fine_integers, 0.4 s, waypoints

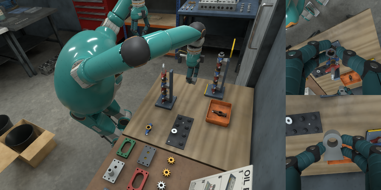R 543 -137 227, 0 0 -100, 39 92 0, 21, tips 0 -19 144, 12 19 146, -12 19 146. L 295 57 371, -2 0 -100, 76 65 -1, 7, tips 0 12 145, 12 -12 146, -12 -13 147. Base. Camera 431 -844 780, -14 72 -68, 99 9 -10
54312,-13749,22733,6287,30740,32,2073,0,-1865,14444,1151,1908,14620,-1152,1928,14599,29505,5726,37050,-13098,-28361,79,712,0,1170,14494,1152,-1167,14589,-1151,-1338,14714,0,0,0

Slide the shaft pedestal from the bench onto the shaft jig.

49609,-11229,30518,6308,30754,-8,605,0,373,13420,1152,-83,13824,-1152,45,13900,29485,5732,37080,-13101,-28366,78,0,0,535,14224,1152,-749,14414,-1152,-766,14520,-1,-1,0
